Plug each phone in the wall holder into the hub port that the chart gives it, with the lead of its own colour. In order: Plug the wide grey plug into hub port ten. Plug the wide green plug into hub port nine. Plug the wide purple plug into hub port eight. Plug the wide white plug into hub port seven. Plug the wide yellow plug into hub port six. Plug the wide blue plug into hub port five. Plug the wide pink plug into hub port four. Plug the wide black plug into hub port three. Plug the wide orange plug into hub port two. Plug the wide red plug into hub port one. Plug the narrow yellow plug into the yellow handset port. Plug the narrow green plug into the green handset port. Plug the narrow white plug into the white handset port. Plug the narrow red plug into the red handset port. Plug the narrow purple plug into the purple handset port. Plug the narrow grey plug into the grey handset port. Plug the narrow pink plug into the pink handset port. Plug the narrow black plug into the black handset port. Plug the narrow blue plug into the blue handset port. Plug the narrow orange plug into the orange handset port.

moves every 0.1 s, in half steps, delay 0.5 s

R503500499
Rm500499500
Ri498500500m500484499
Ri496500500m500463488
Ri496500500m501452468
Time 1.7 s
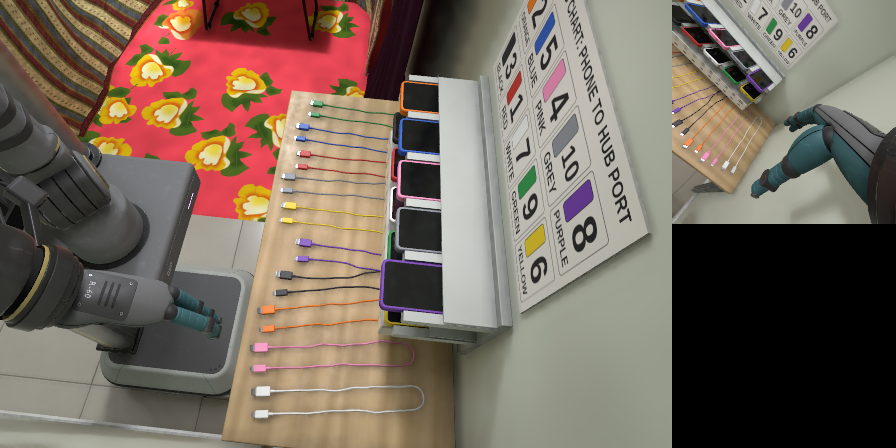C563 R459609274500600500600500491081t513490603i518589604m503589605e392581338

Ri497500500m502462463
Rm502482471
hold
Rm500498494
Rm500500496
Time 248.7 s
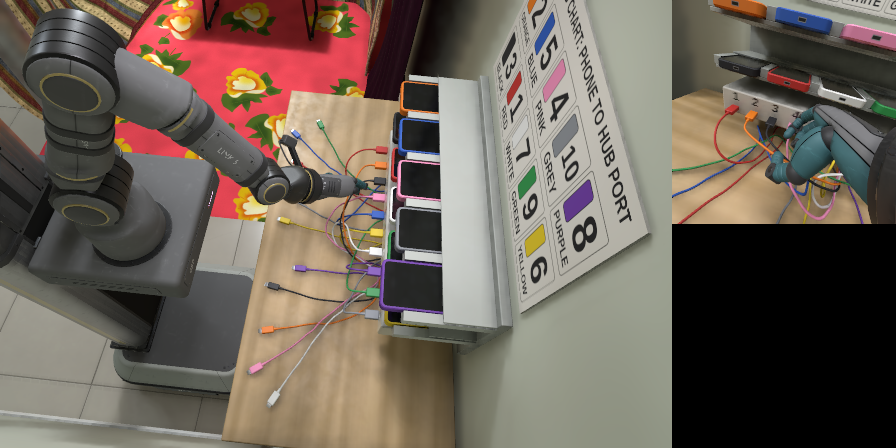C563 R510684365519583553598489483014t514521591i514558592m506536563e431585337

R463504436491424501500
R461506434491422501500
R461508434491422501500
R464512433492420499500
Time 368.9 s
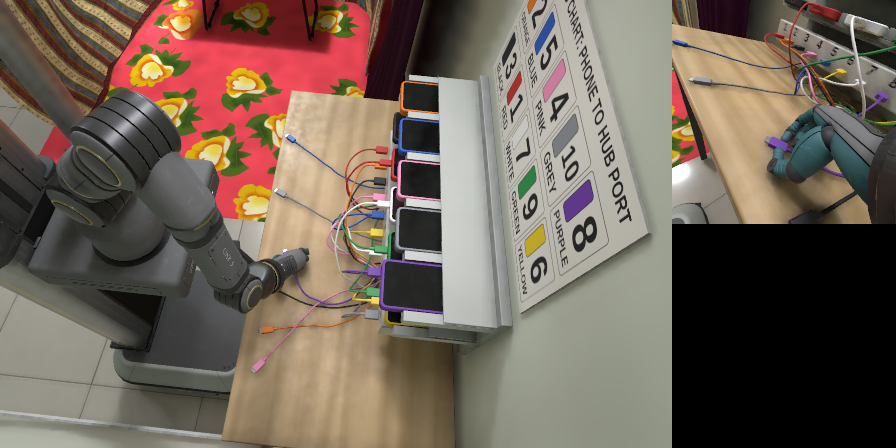C563 R481709334486591540592498538004t515526591i515549592m505536562e444595320

R501486498m500500497
hold
hold
Rm500501498
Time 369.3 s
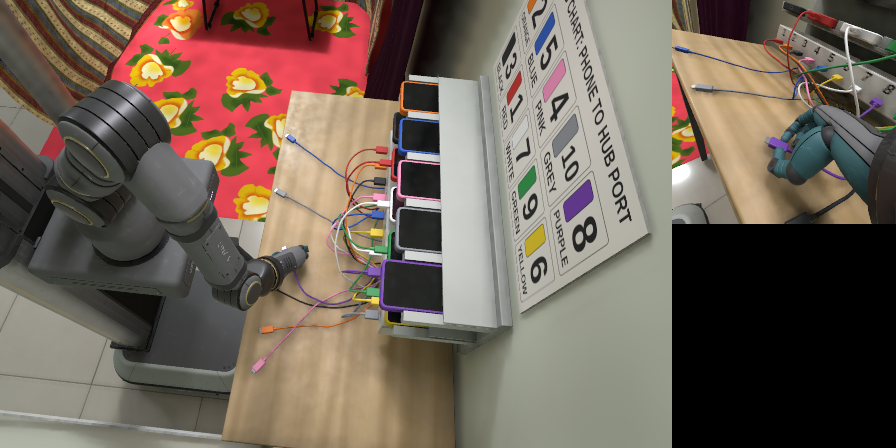C563 R481706334486591540592497538003t515526590i515548591m505536560e442593321

hold
hold
R503478497
R504452493503500499500
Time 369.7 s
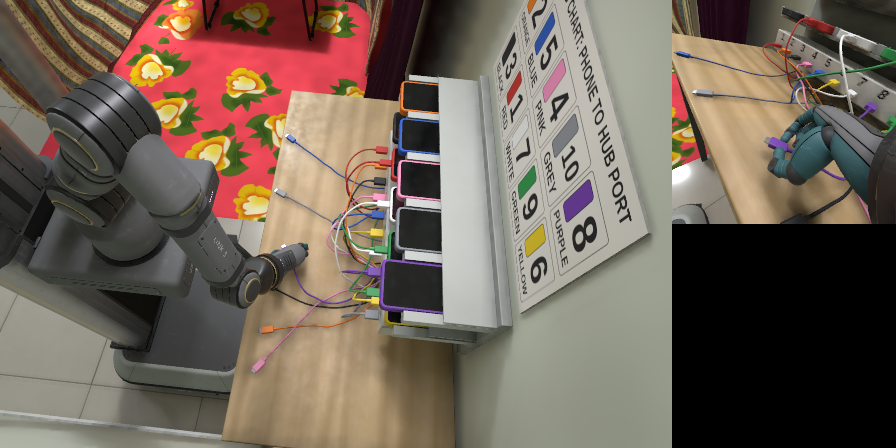C563 R481703334486591540592497538003t515527590i515548592m506537556e440591322

R510420482508506496500
R514400473515512493500
R522388461525518489500
R526384454534524486500t501504499i501496498m500500499
R537388449543530481500t501505499i501495498
R546396446548534478500t501506498i501494497m500500498
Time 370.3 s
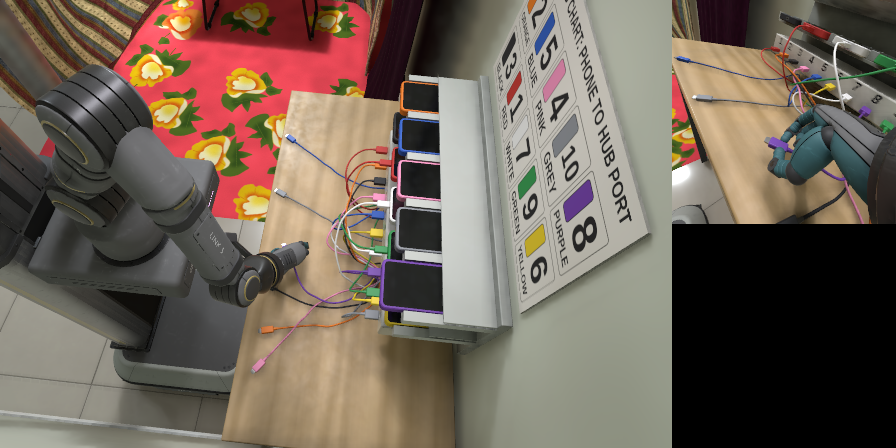C563 R482699333486590540592497538004t515527590i515548592m506537555e437590323

R554414447549538475500t501507498i501493497
R562430449550540473500t500507497i501493496
R568450456548544470500t501508497i502492496
R573468460546548471500
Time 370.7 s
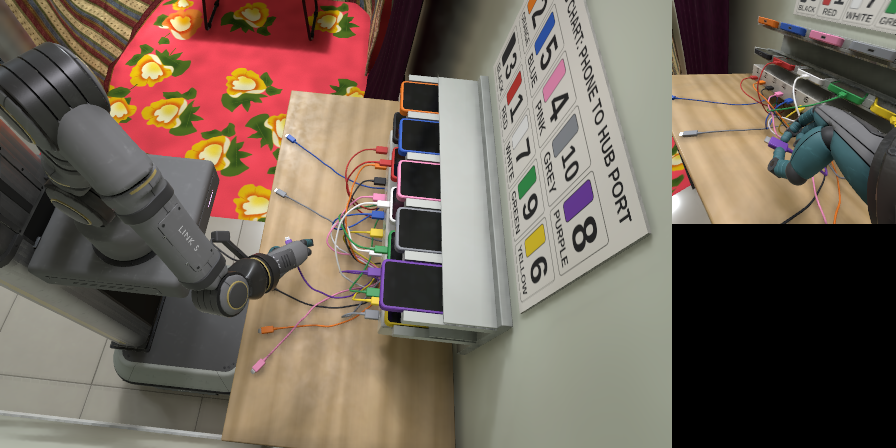C563 R485681327497584553595486527004t515527590i515548592m506537555e427585325

R576484465539554473500
R579496468531560477500
R577504474520566484500
R573512479513570492500
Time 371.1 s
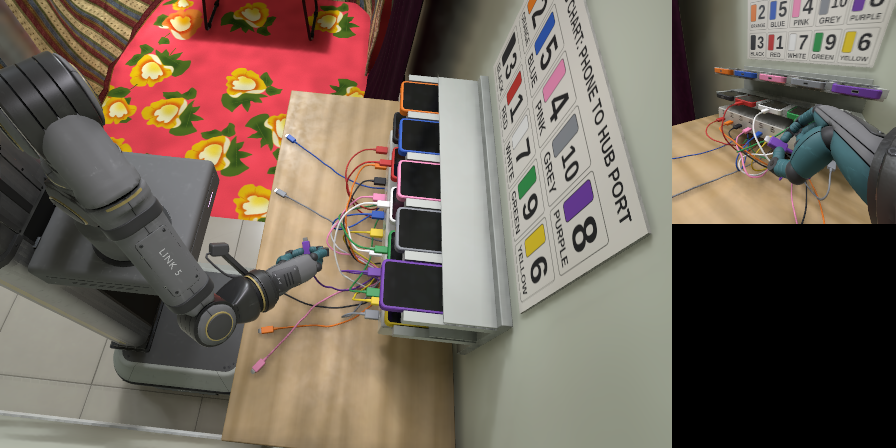C563 R495666319522566572595469500003t515527590i515548592m506537553e427585323

R565514484508572503500
R555514487504572512500
R546510490502568520500
R536508493502564526500
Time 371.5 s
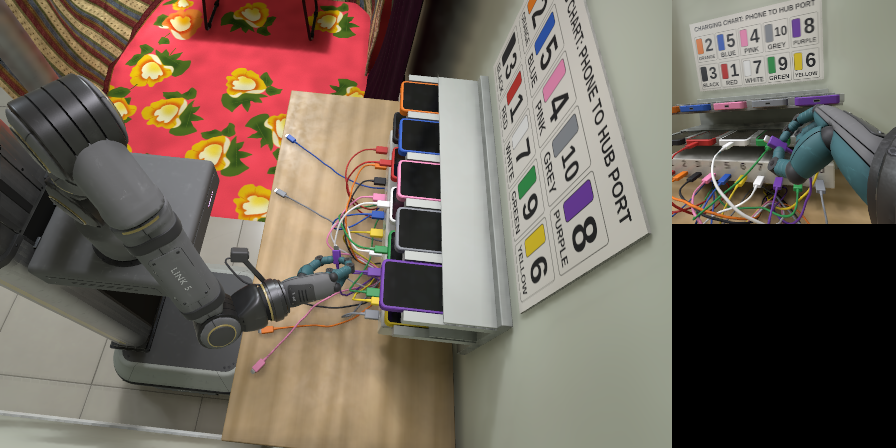C563 R508662313552545572584458465003t515527590i517548592m506537553e433589319

R527506495503560528500
R518504496505554529500
R512500496507550530500
R508498496507546528500
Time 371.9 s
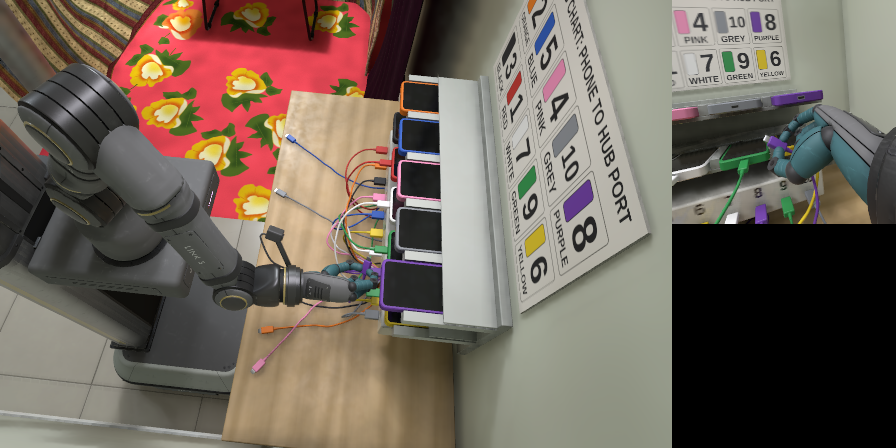C563 R519663309577542548564461433003t515527590i517548592m506537553e434589322

R505494498508542526500
R501492498511538525500
R495488496511534525500
R491486495513534524500t502507497i500494497
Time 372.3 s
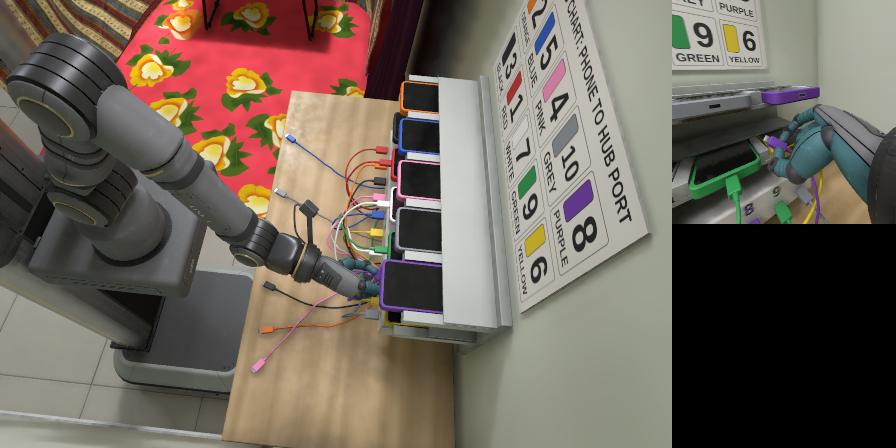C563 R524664307582553523543470415003t515527590i517548592m506537553e431586329

R486482491514534522500t502507496
R481480489514534522500t502508496i500493496
R472474488516534522500t501507497i500494497
R463468485519536524500
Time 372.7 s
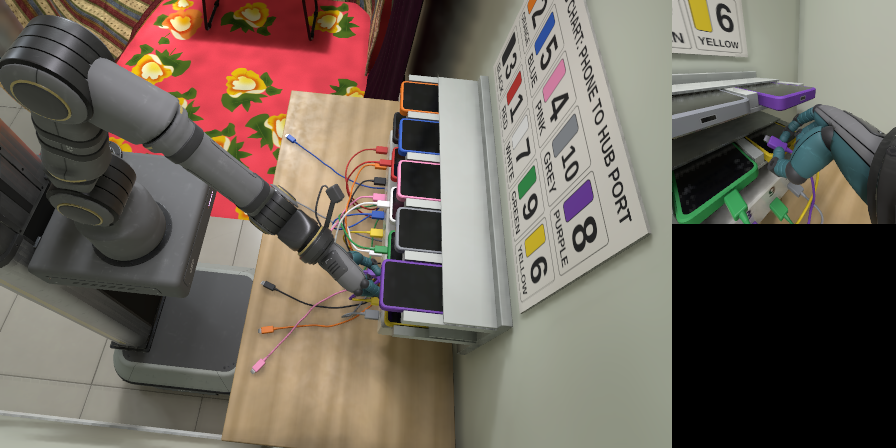C563 R524664306576564507525480405003t515527590i517548592m506537553e428584334

R451458481522536522500t501508496
R446450479521532520500
R463452479514522513500
R485460482508512509500
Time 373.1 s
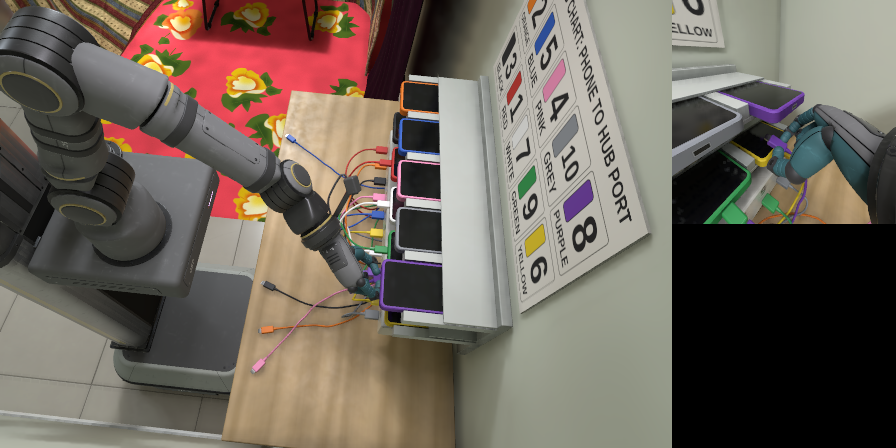C563 R522661304569573498508489401003t516527590i516548592m506537553e425583336

R501474485t500507497
Rt500504498i501497498
hold
Rm500500501
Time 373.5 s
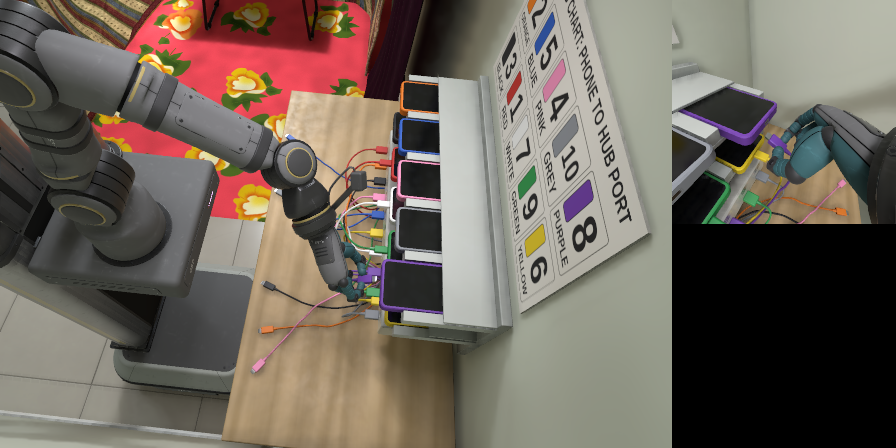C563 R514654301559580494489501401003t516527590i515548592m506537553e418582336

Ri500497499
hold
hold
R504502499499498508500
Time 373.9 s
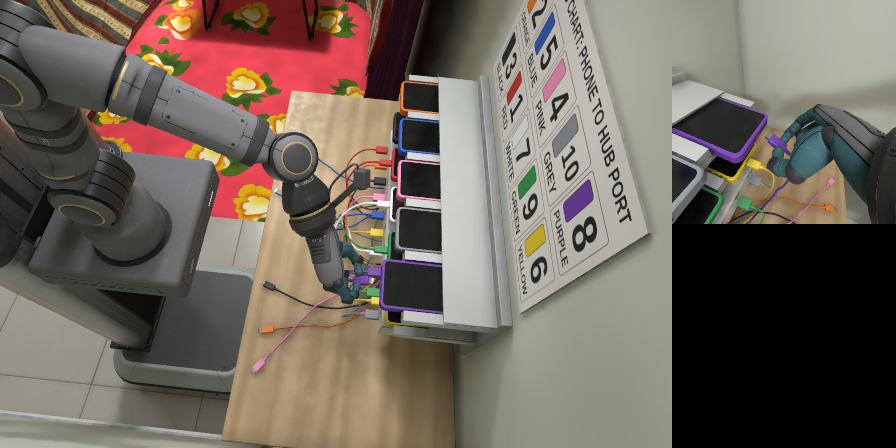C563 R513650300557582494486503401003t516527590i515548592m506537553e416581336

R507504498499494516500
R510504497496492524500
R510504497497492527500
R510504497497492527500
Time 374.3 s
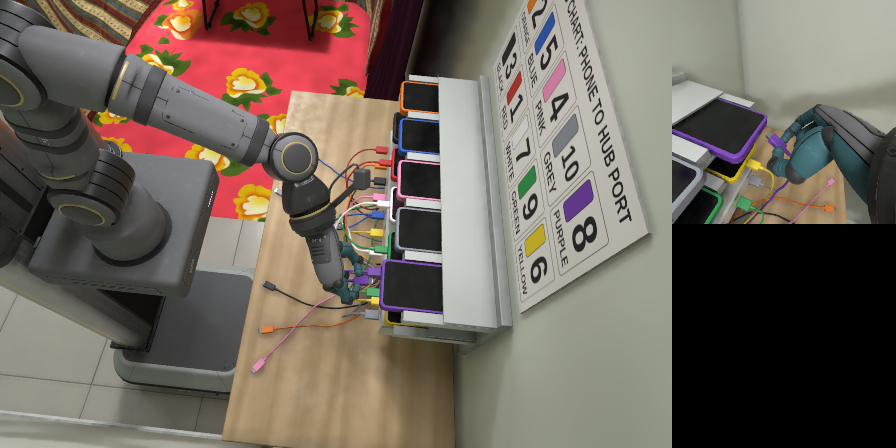C563 R513650299557582494486503401004t516527590i515549592m506537554e416581336

R510506497498492525500
R507504498498494518500
hold
hold
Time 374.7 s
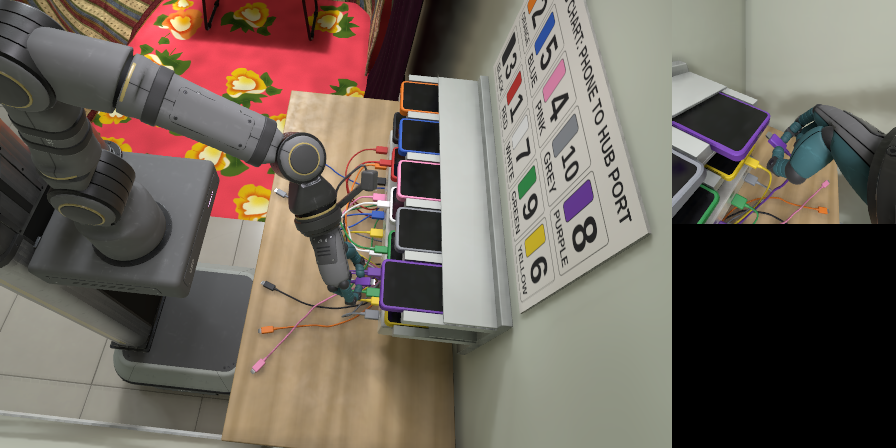C563 R513650299550587495489500401004t516527590i515549592m506537554e418582336

R501500498t500503499i501496498m500500501
hold
hold
hold
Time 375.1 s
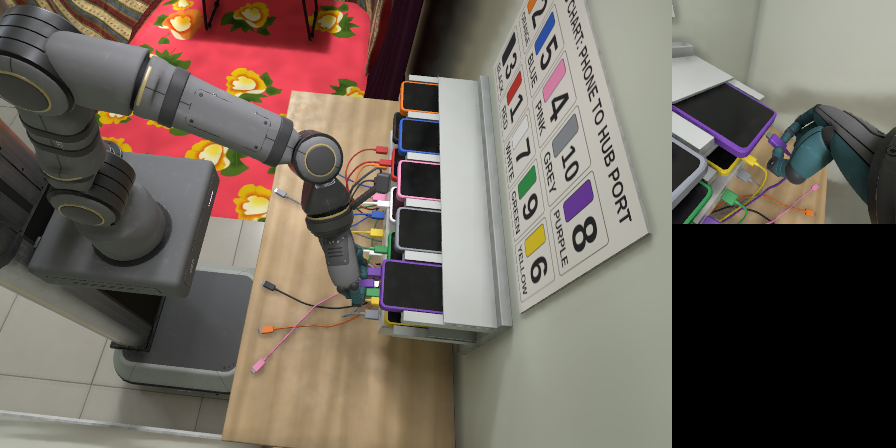C563 R514652299538592496493498400004t516527590i515549592m506537554e422583335

R503500499
R504500499
R507500498
R509498499
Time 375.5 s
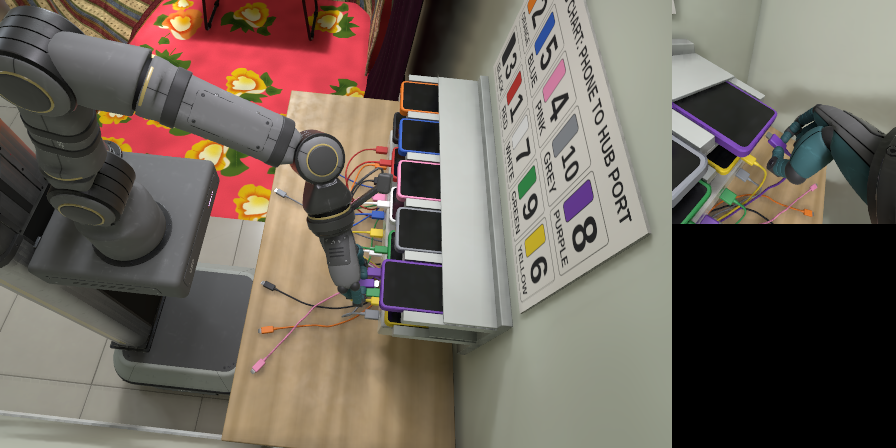C563 R514652299537593496493498400004t516527590i515548592m506537555e423583335

R509494499
R509492499
R511492498
R516494497
R520496496
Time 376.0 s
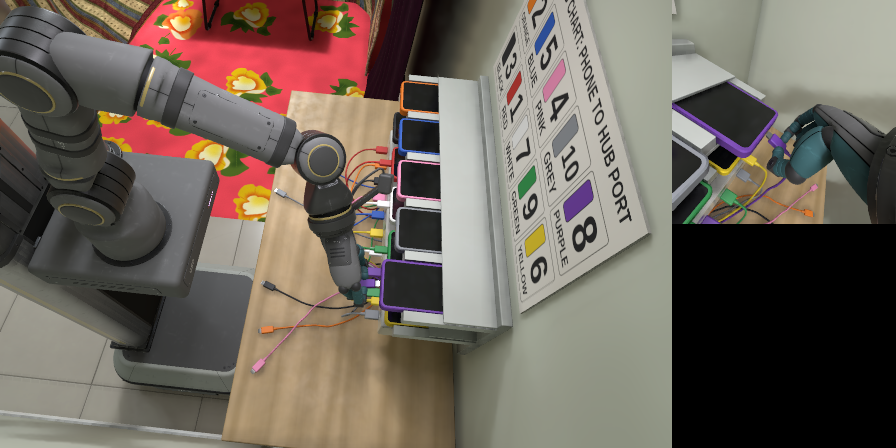C563 R515652299537593496493498400004t516527590i516548592m506537555e424583335

R522498497
R522498497
R520498496
R516496497
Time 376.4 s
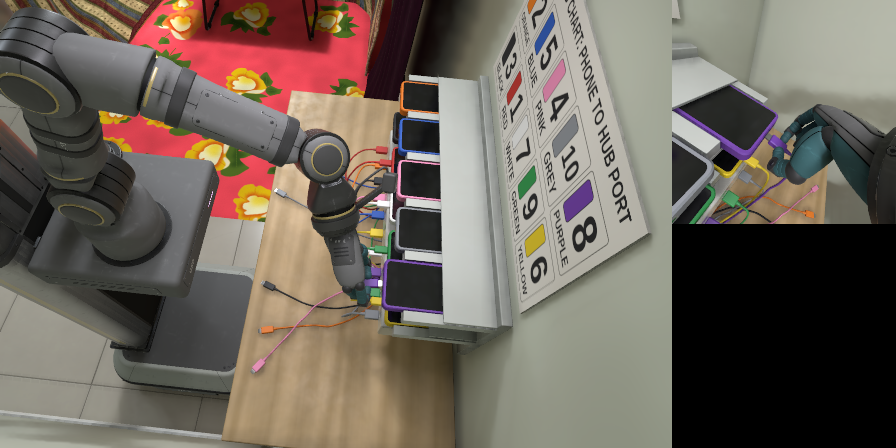C563 R516651299537593496493498400004t516527590i516548592m506537555e424583335

hold
Rt500504498
R506498500t501505498i501495498m500500499
Rt501506497i501494497
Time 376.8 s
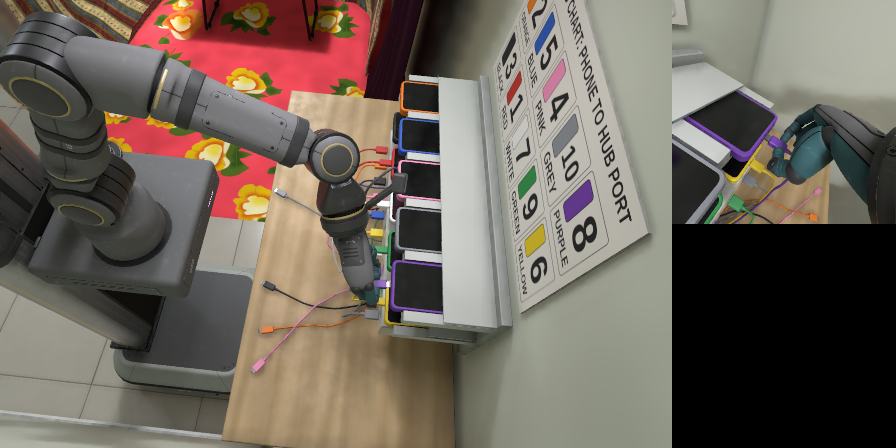C563 R519650298537593496493498400004t516527590i516548592m506537555e427584335

Rt501507497i501493496m500500498
hold
Ri501492496
Rt502508497
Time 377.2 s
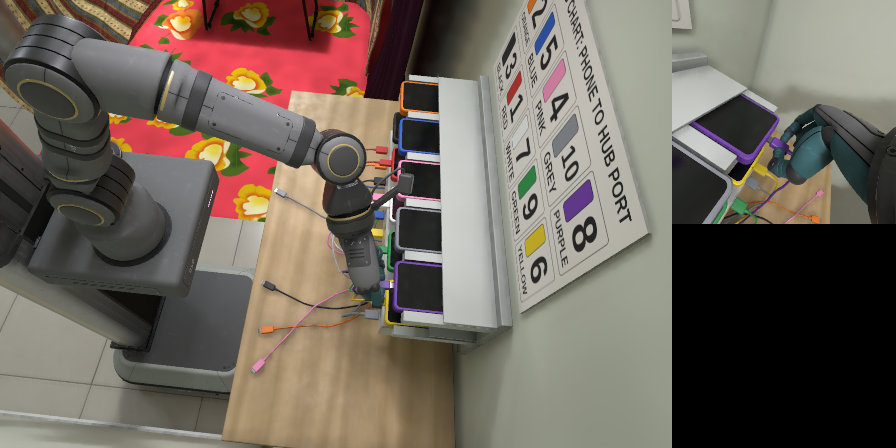C563 R521650298537593496493498400004t515527590i516548592m506537555e429585335

hold
hold
R504498501t503512494i503488493
R506498502t503517491i504484489
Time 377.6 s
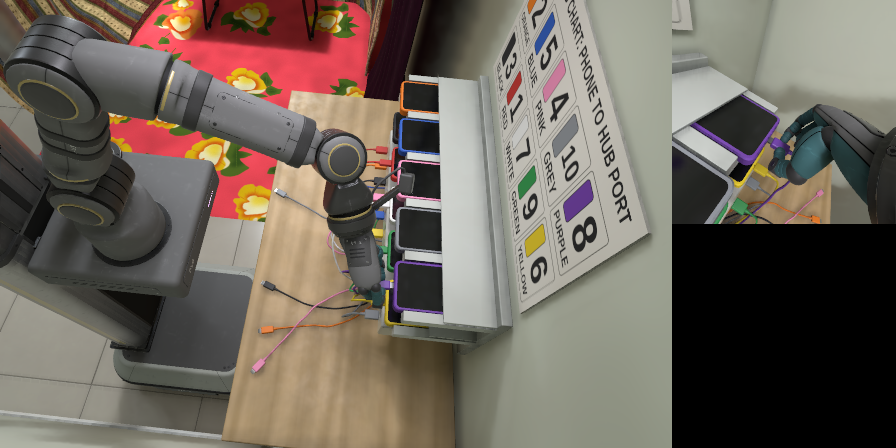C563 R521650298537593495493498400003t514527590i515548592m506537553e429585335

R508498503
R512500502t503518490i504483488
R515500501
R515500499
R516500501
R518500502
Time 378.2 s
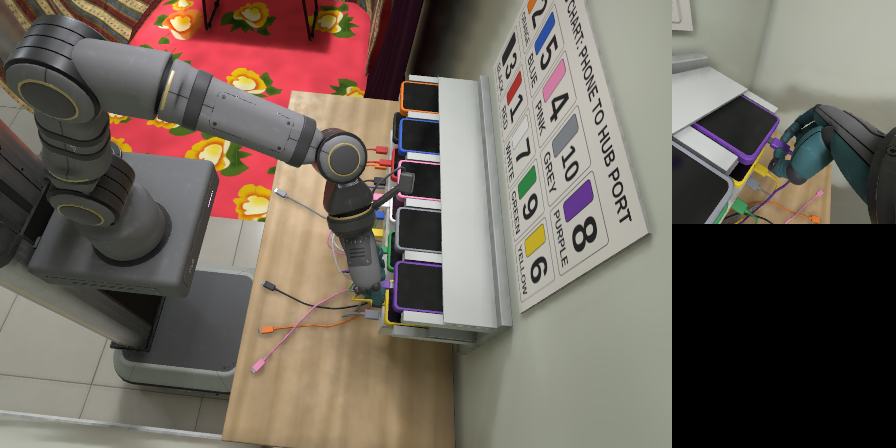C563 R521650298537593495493498400003t514527590i515548592m506537553e429585335

hold
hold
hold
hold
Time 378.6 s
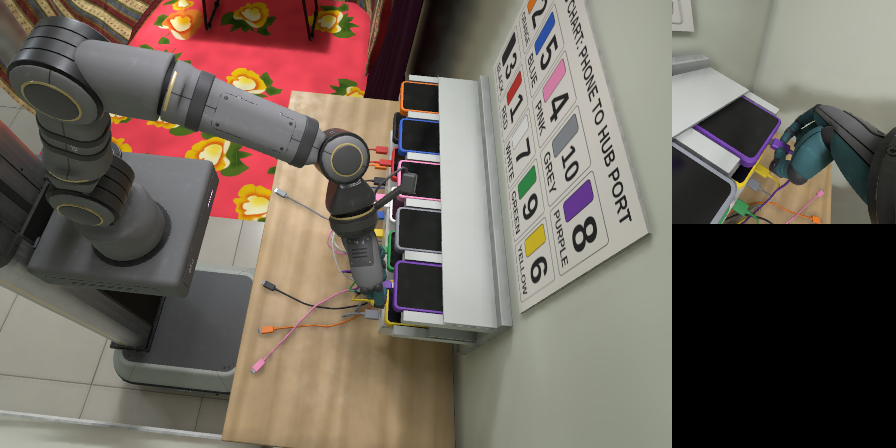C563 R522650298537593495493498400003t513528590i515549592m506537553e430585335

hold
hold
hold
hold
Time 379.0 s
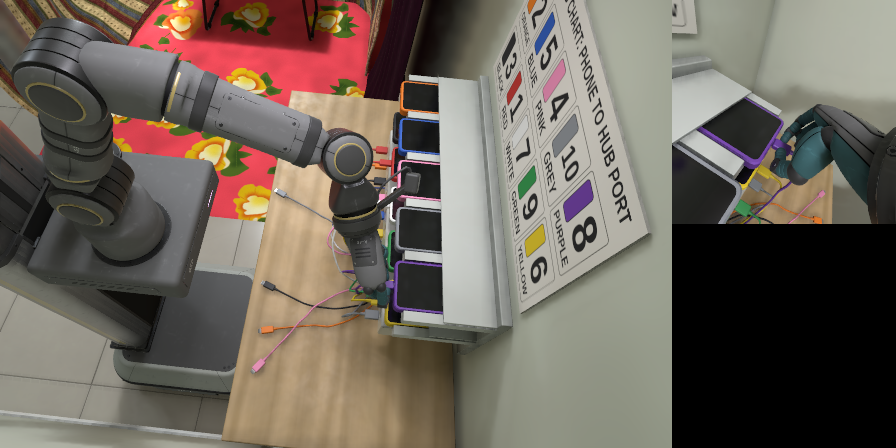C563 R523650298537593495493498400003t513528590i515549592m506537553e431585335

hold
Rt505518490i504482488
Rt505519489i504481487
hold
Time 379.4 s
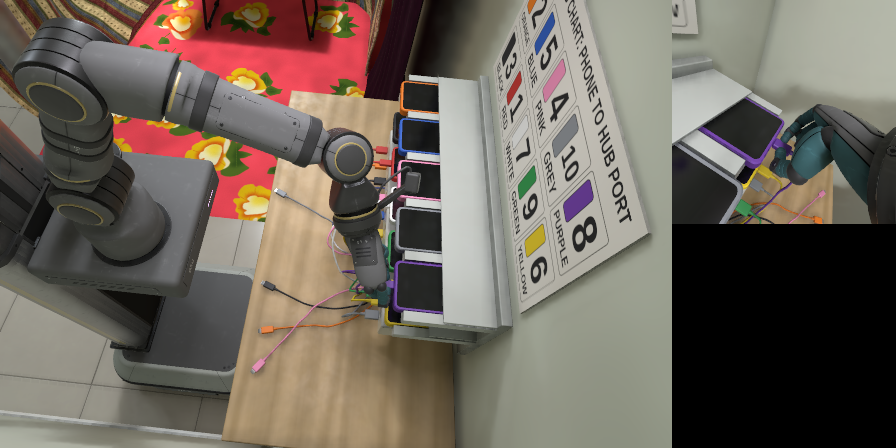C563 R523650298537593495493498400002t513528590i515548592m506537553e431585335

R511502498t505519489
hold
hold
R513500500
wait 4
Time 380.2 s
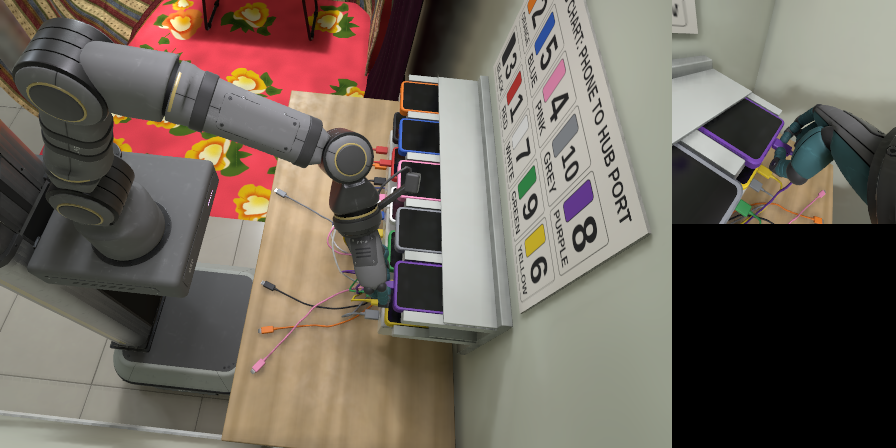C563 R523650298537593495493498400002t514528590i515548592m506537553e431585334

hold
hold
hold
R506500500t504513493i503487492
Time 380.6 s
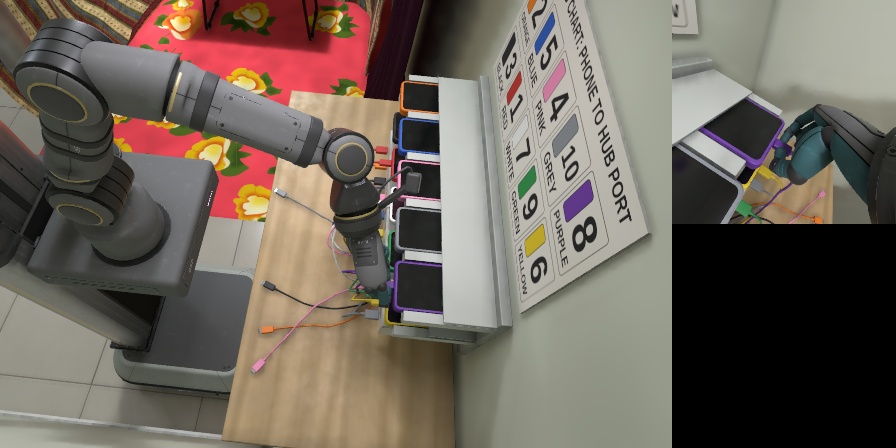C563 R523650298537593495493498400002t514528590i515548592m506537553e431586334

R502498501t501503499i501497499
Rt500499500i500501500
R502496501t500498500
R502492501t500498500i500502500
R498488499t500497500i500502499
R491482501t500494501i499507499m500499502
R484478503t500497500m500500505
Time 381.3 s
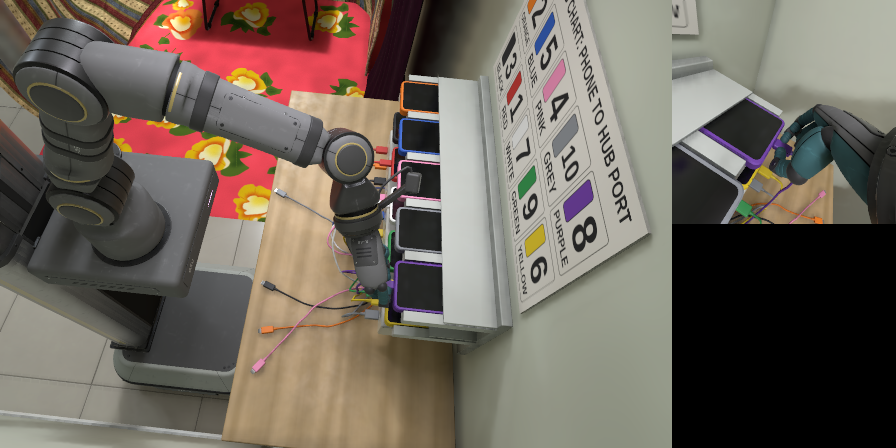C563 R523649298537593495493498400002t514528590i515548592m506537553e431585335

R473466516498498499500t501499500m500498506
R469458536495492496500i500501500m500499506
R482458559486474491500m500500505
R503466577477456486500
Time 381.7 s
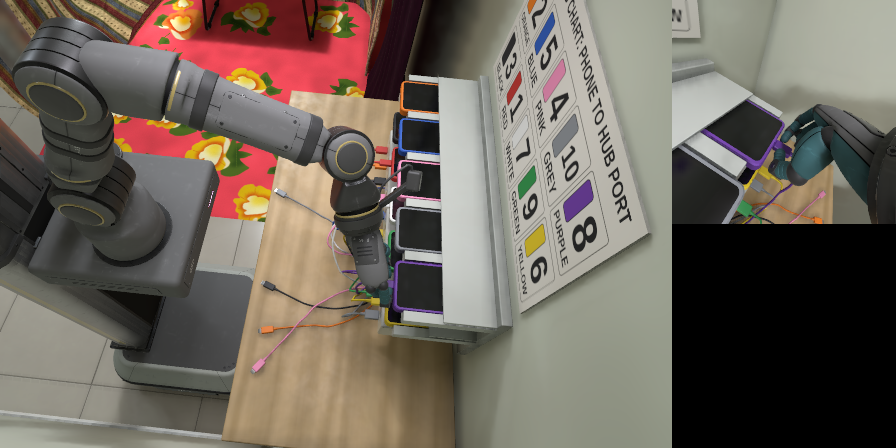C563 R524648298537593496493498400006t513525590i515551593m506537553e430585335

R523480586472440482500
R532490585472436478500
R530500580475434474500m500500501
R524506572478434471500
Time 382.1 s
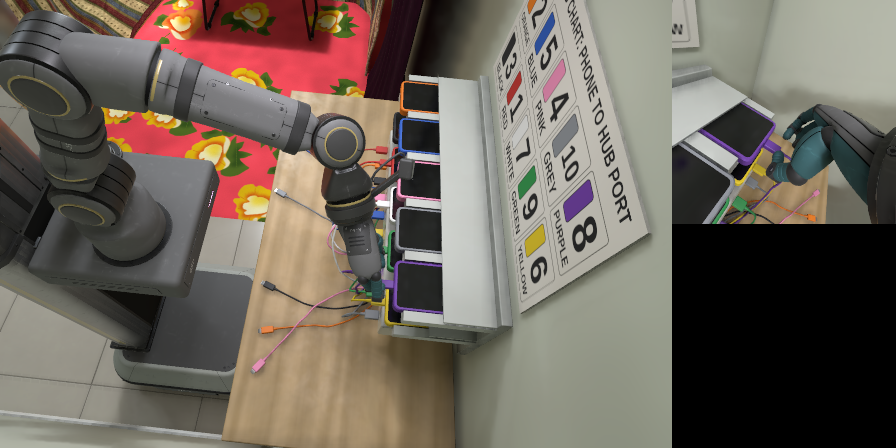C563 R520643301538592495494497400011t514522590i514557592m506536559e425583335

R516510558484438473500
R509514548488446475500
R503514535491454478500
R498516529494460481500
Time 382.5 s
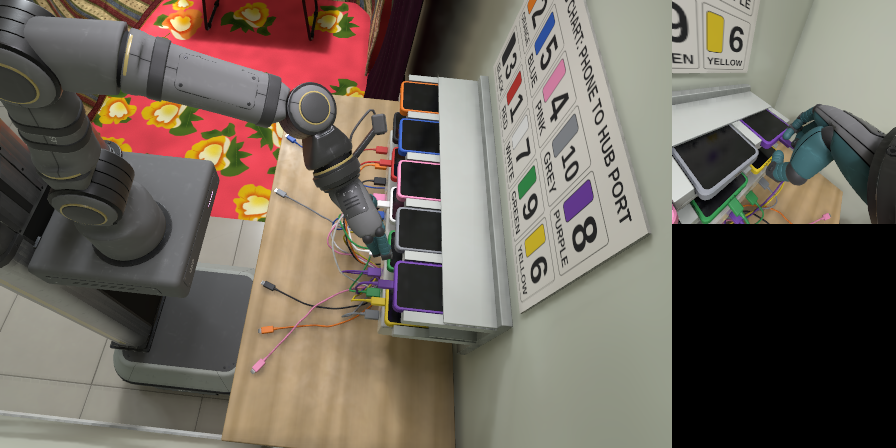C563 R522639314548588494522482404011t514523590i514556592m506537562e417582337

R497514522495464484500
R495514520496466486500
R496514518498466487500
R494516517498466487500
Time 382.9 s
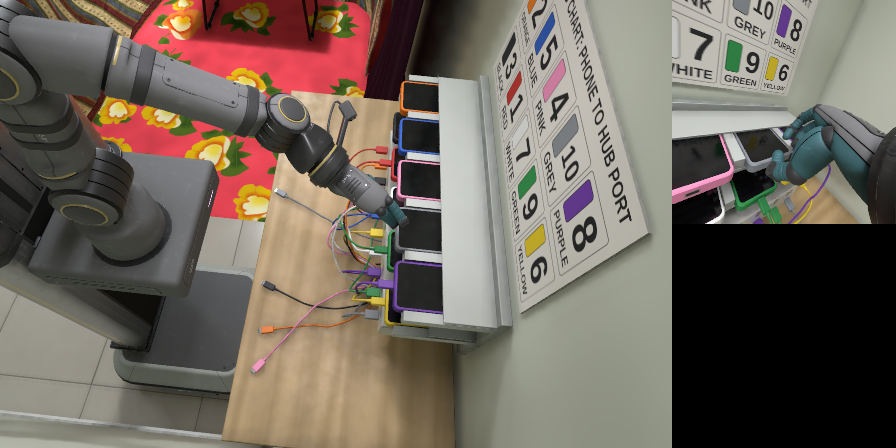C563 R527640325561579504549466420011t514523590i515556592m506536562e412581337

R494518517499464485500
R492520518500462483500
R488524521502454482500
R483530524504446482500
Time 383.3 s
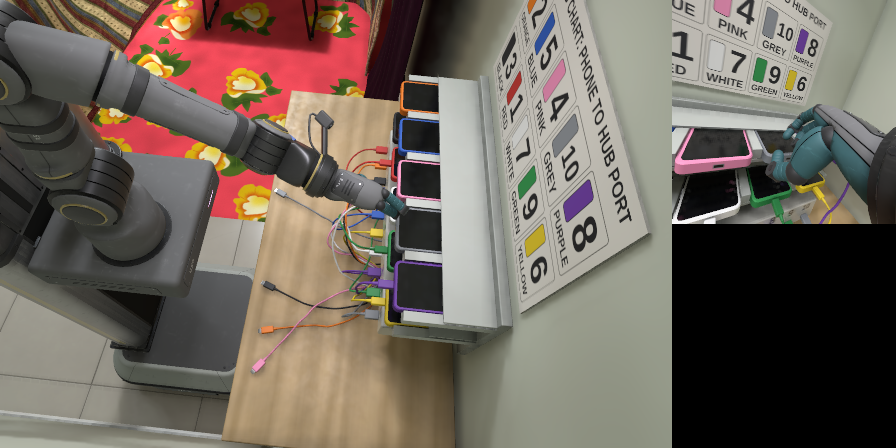C563 R526642330567573515561457433011t514523590i515556592m506536562e410581337

R476538528506436483500
R469546529508428484500
R462554529510424489500
R456558529511422493500
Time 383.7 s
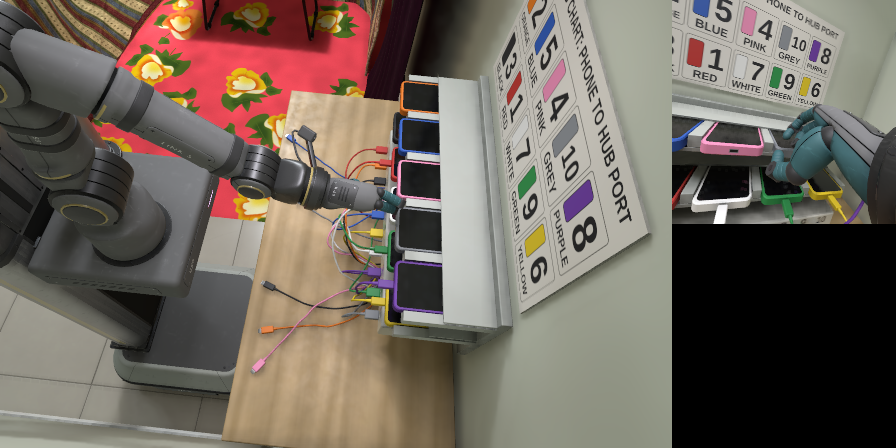C563 R525644333569567527569451447011t514523590i515556592m506536562e412581336

R451562532508422501500
R447564532502422507500
R443566535495424515500
R440566539487426521500
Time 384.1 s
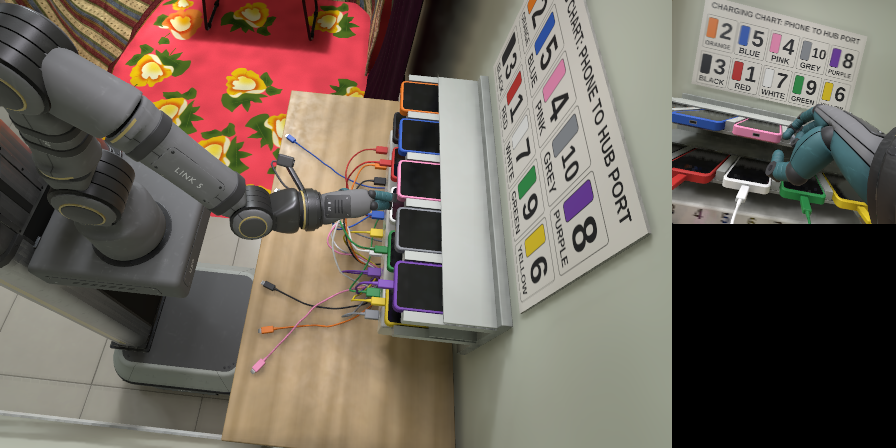C563 R522650338563560550577443470011t514523590i515556592m506536562e420582334

R436568544477430524500
R434570549467434527500
R429572554457440527500
R425574559451446525500
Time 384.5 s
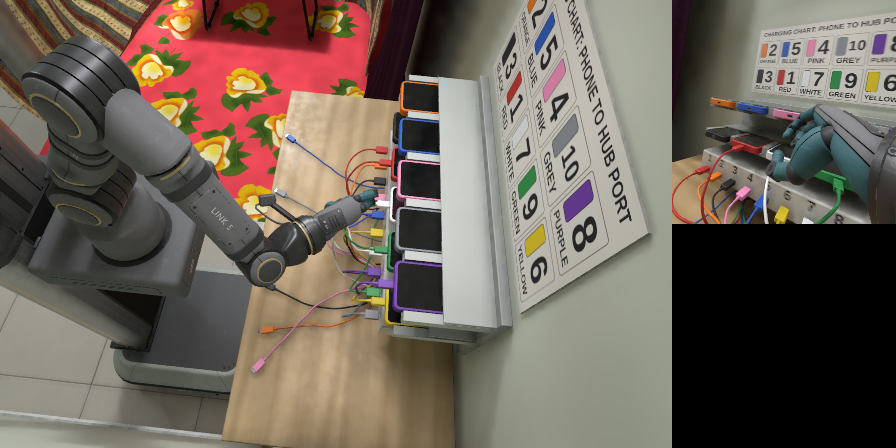C563 R514660344536556574582443503011t514523590i515556592m506536562e435588330

R416578564444452521500
R413582567443458518500
R416588564451468513500
R425590557466478507500
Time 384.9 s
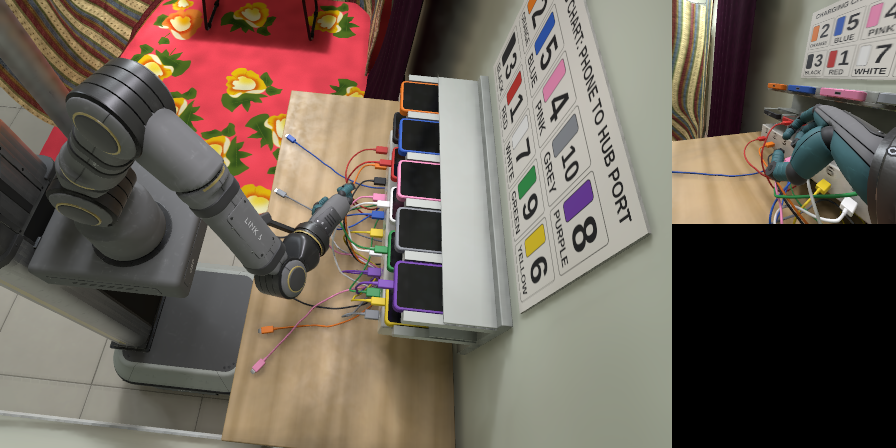C563 R502671352497566575580456542011t514523590i515556592m506536562e443592329

R446584541
R466570526e533524522
R483546511
hold
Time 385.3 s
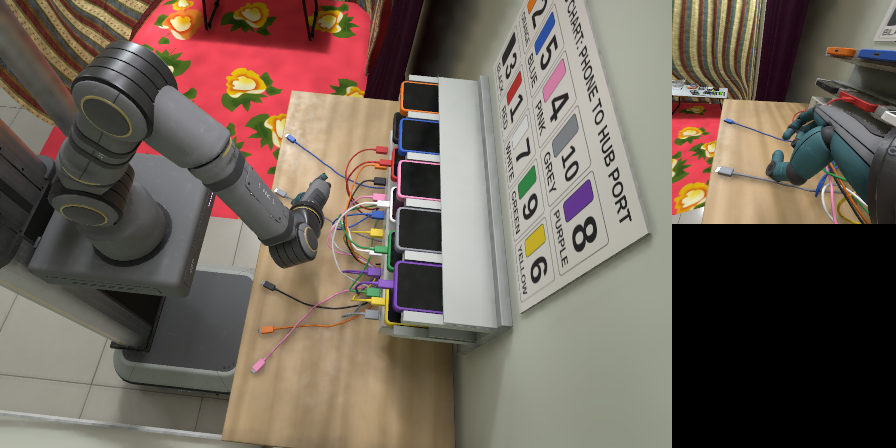C563 R488685362468582548568484572011t514523590i515556592m506536562e442591335

hold
R500500500
hold
hold
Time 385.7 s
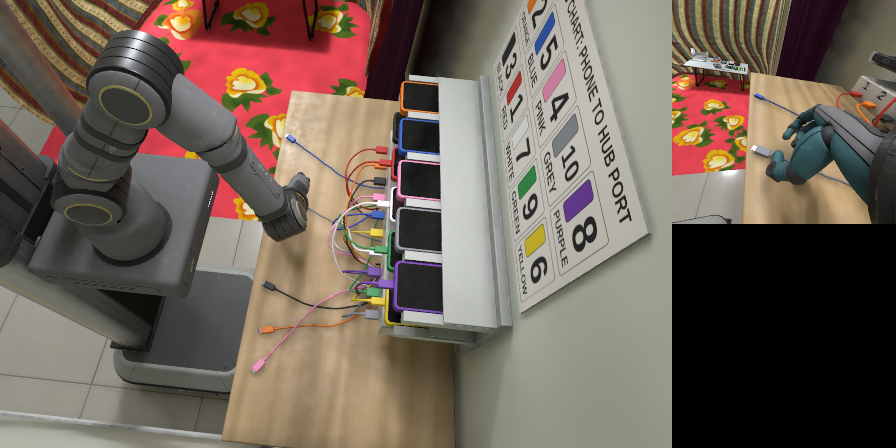C563 R478699369461586532561498579011t514523590i515556592m506536562e445593340

R494508511
R489516519
R488528521
R492534516
R496534507
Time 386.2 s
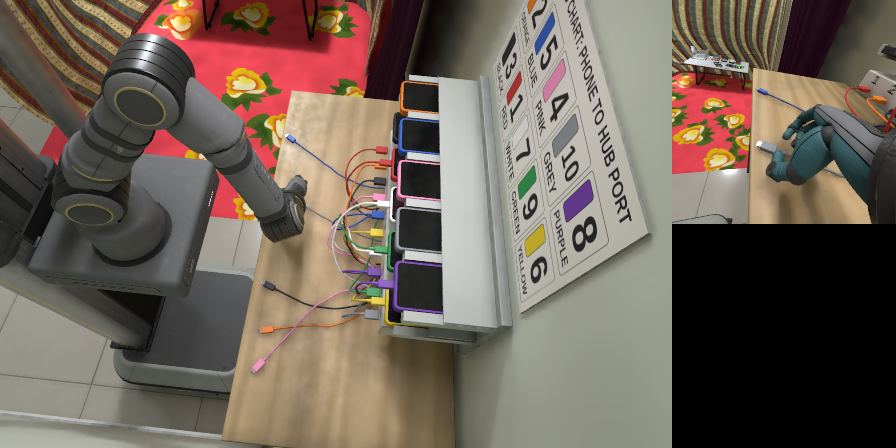C563 R477702370461586532561498579011t514523590i515556592m506536562e446594341

R499526504
R500514500
hold
hold
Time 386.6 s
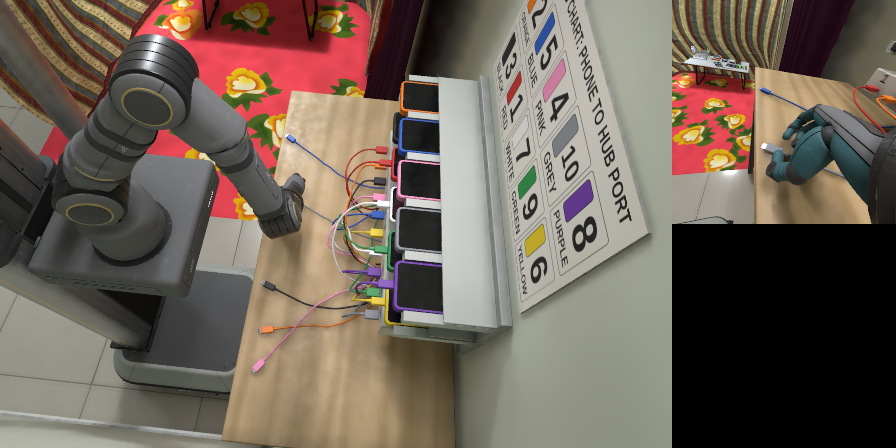C563 R475705373461586532561498580011t514523590i515556592m506536562e448595342

hold
hold
R501502498t500504501i500495500
R501504498
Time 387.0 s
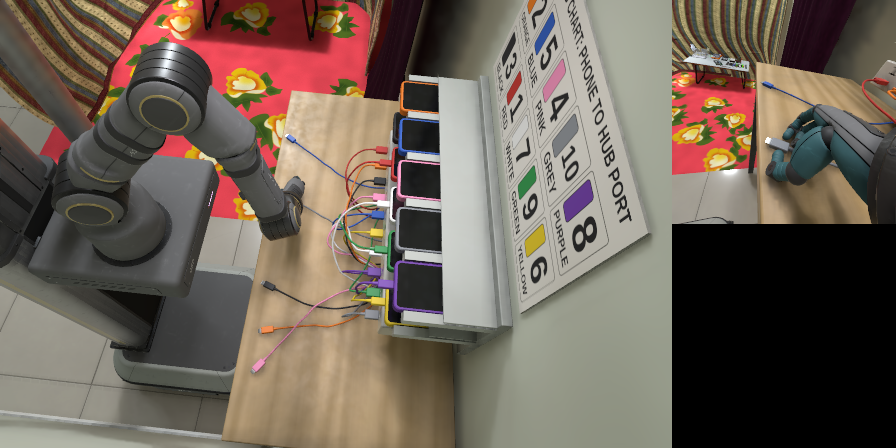C563 R475709374461586532561498579011t515523590i515556592m506536562e451598343

R500500500
R500496500t499503500i500495500
R500492500i501495500
R500486500t499502500i500495500
R501480498t500499499i500498499
R500476500t501503498i501497497m500500498
R501472498t501506496i501494495m500500497
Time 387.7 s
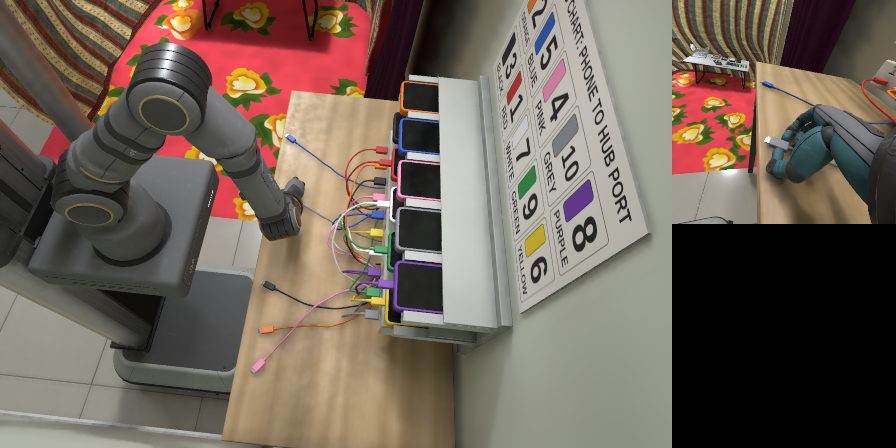C563 R475709374461586532561498579006t516526590i515552592m506536562e451598343

R500474500
R501480498t500508497i501493497m500500497
Rm500500497
hold
